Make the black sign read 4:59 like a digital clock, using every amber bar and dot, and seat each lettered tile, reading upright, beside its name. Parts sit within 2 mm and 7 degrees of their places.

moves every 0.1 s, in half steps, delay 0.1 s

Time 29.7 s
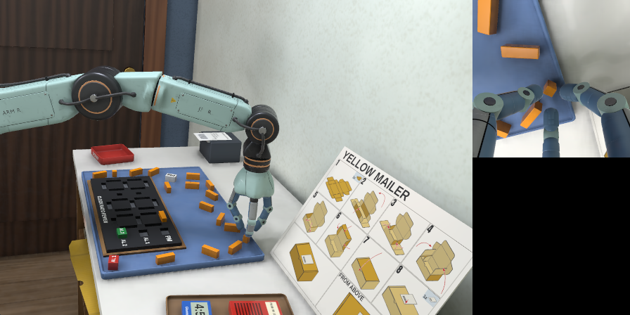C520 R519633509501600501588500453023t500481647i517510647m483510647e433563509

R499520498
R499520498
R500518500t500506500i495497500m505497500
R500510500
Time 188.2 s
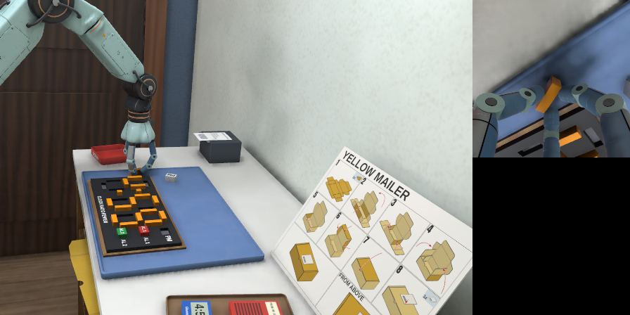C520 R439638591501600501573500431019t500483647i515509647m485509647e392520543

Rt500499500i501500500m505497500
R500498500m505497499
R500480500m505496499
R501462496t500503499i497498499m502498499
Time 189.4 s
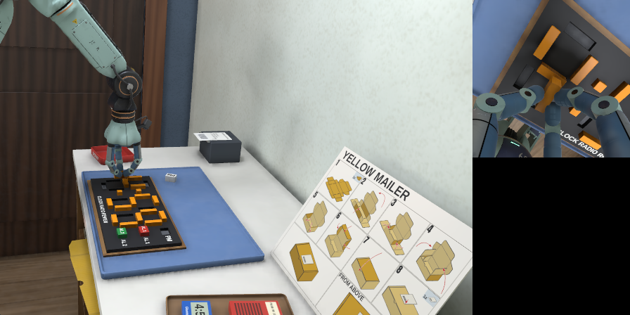C520 R433630559499600508538507408010t500483647i509507645m492507646e380507522

R494522477
R498524492
R500516500
hold
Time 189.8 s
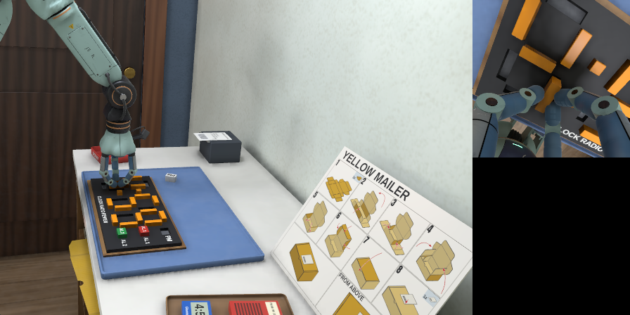C520 R432634556499600507535507407010t500483647i509507645m492507646e382508522

hold
hold
R500500500498502501500
R500502500496502501500
R498506501
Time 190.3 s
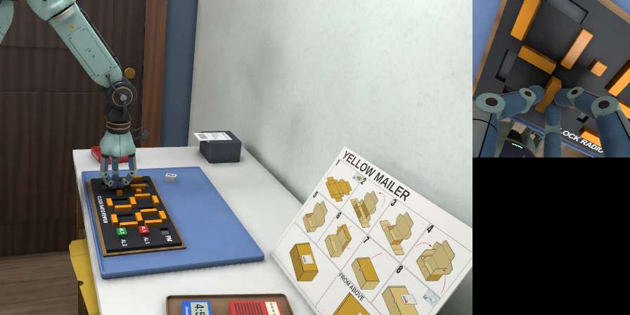C520 R432635556498600506534506406010t500483647i509507645m492507646e382508523

R500508500
R500512500
R500512500
R500508500
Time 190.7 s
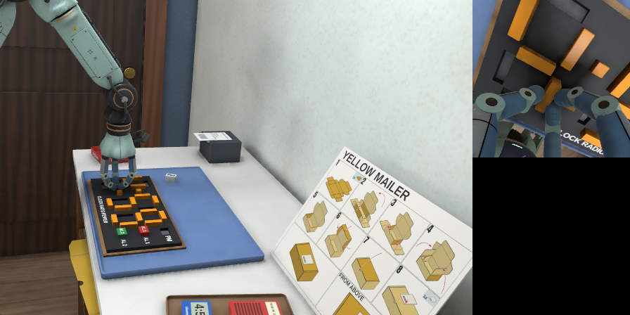C520 R432636556498600506534506406010t500483647i509507645m492507646e384509524

hold
hold
R500500500t500503499i499498499m501498499
R500498500t500501500i500500501m499500500
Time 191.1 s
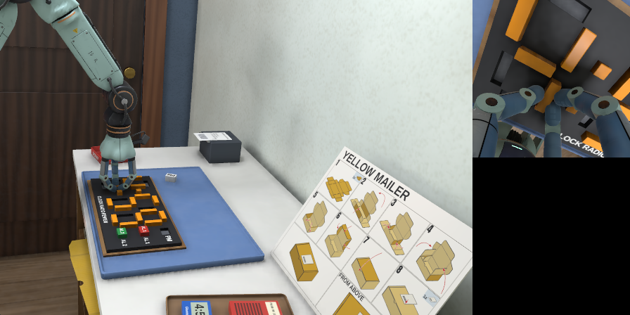C520 R432637556498600506534506406010t500482647i509507645m492507646e384509524

Rt500498500i502501500m498501500
Rt500496500i504502500m496502500
Rt500493499i508504500m490505500
Ri508503501m490504501
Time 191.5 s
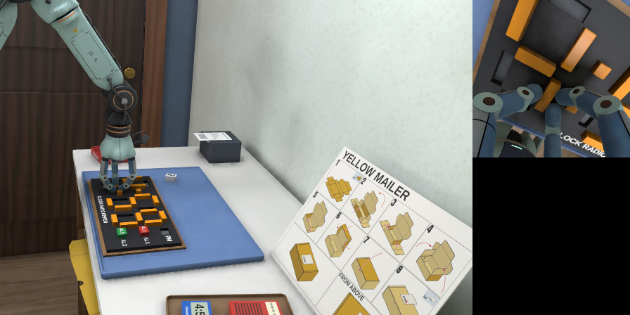C520 R432637556498600506534506406016t500479647i512508645m490508646e384509524

Rt500499500i506502501
R500498500t500499500i505502501m495502501
R500484500m496501500
R503470503499496498500t500499500i503501500
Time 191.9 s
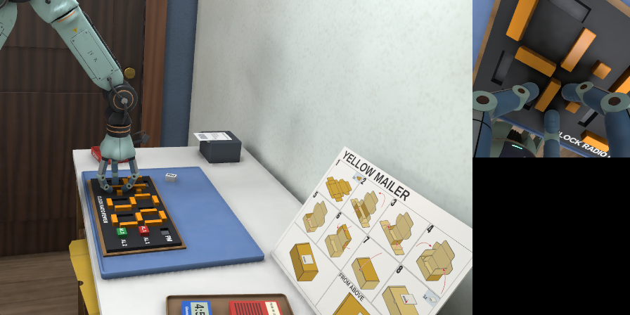C520 R432636556498600506534506406031t500475647i519512646m480512647e384509524

R519472519499482498500
R538480538498466501500
R556490555497448499500
R569496568497436497500
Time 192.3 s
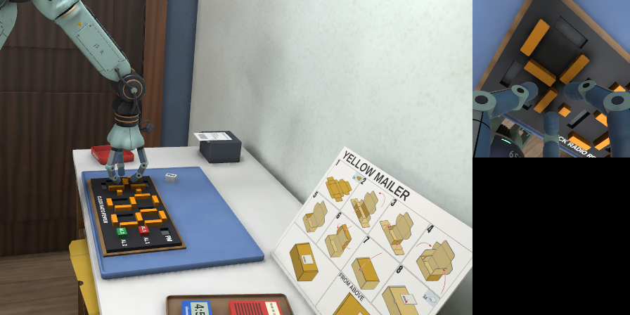C520 R439631564498600504557504418034t500475647i521512646m478512646e386511526

R574498571497432497500
R574500571499432496500
R572504571499432496500
R569508568499434496500
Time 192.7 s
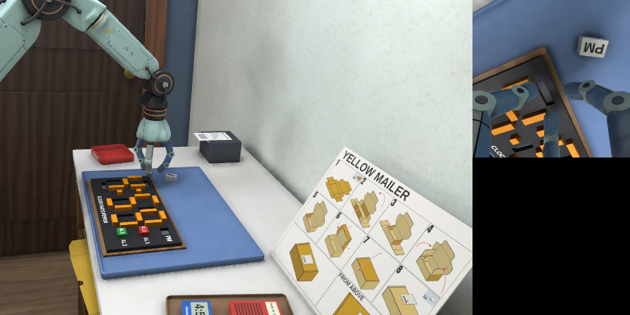C520 R456630579499600500590501457034t500475647i522512646m478512646e397521537

R553514552501450497500
R535516535501468497500
R516510516501484497500
hold
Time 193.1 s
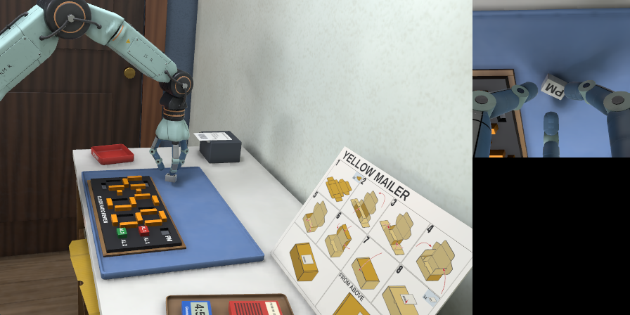C520 R464633588500600500599500483034t500475647i522512646m478512646e403528542

hold
R500500500
R500502500
R500512500
